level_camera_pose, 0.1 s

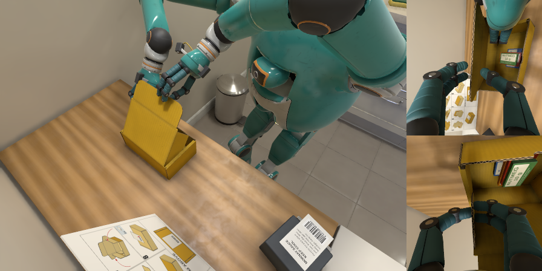R -210 538 498, -36 82 -44, 75 -2 -66, 0, tips 0 -9 129, 12 5 130, -12 5 130. L -95 420 451, -68 59 -43, 38 79 48, 22, tips 0 20 146, 12 -19 147, -12 -19 147. Base. Camera 655, 1 80 60, 100 -1 0
R448634375464582456575498434000t500500500i500500500m500500500 L476605363432559457538579548022t500500500i500500500m500500500 B500500500

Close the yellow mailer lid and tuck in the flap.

R448635374464582457575498434000t500515489i500487489m500488493 L475606362432559457538579548016t500498500i500502500m500502500
